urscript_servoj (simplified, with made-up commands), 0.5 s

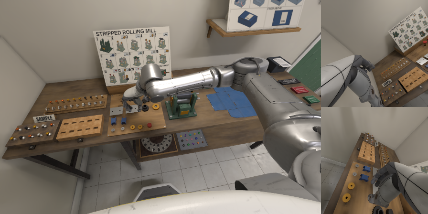R joints 70 38 -79 117 59 -53 30, 536 61 93, -4 -4 -100, 36 93 -5, 30, tips 15 28 134, 25 74 135, 7 74 135, -11 44 71. L joints -2 90 48 123 95 -97 32, 435 517 445, 0 0 -100, -100 0 0, 104, tips 9 10 133, 25 -112 135, 6 -113 135, -11 -113 131. Torso joints 718. Base. Head -9 51. Camera 129 -10 603, 61 -10 -78, -16 -99 0
right: servoj([1.2244, 0.6654, -1.3837, 2.0400, 1.0244, -0.9186, 0.5259])
right: rq_move(181)
right: set_thumb([0.015, 0.028, 0.134])
right: set_index([0.025, 0.074, 0.135])
right: set_middle([0.007, 0.074, 0.135])
right: set_ring([-0.011, 0.044, 0.071])
left: servoj([-0.0388, 1.5630, 0.8339, 2.1385, 1.6520, -1.6970, 0.5589])
left: rq_move(0)
left: set_thumb([0.009, 0.010, 0.133])
left: set_index([0.025, -0.112, 0.135])
left: set_middle([0.006, -0.113, 0.135])
left: set_ring([-0.011, -0.113, 0.131])
set_torso([0.718])
set_base([0.000, 0.000, 0.0000])
set_head([-0.1576, 0.8966])

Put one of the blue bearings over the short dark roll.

right: servoj([1.2585, 0.5021, -1.4593, 1.8649, 1.1563, -0.7684, 0.1923])
right: set_thumb([0.014, 0.028, 0.134])
left: servoj([-0.0376, 1.5649, 0.8347, 2.1389, 1.6542, -1.6976, 0.5611])
set_base([0.000, 0.000, 0.0002])
